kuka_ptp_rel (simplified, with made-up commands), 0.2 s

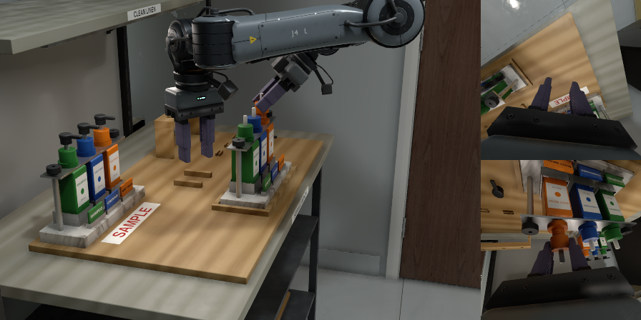R joints -45 13 -25 112 7 -21 -8, 239 -94 203, 64 30 -70, -42 91 0, 32. L joints -23 -5 19 111 -59 -87 1, 262 273 201, 0 0 -100, 62 79 0, 37. Torso joints 786. Base. Camera -142 1289 580, 28 -90 -34, -95 -30 0

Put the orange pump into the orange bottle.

R: PTP_REL {A1 1.96, A2 4.19, A3 0.51, A4 0.27, A5 -6.18, A6 -0.93, A7 1.89}
R: GRIP(0.0)
L: PTP_REL {A1 -0.01, A2 0.02, A3 -0.06, A4 -0.01, A5 0.02, A6 0.01, A7 0.04}
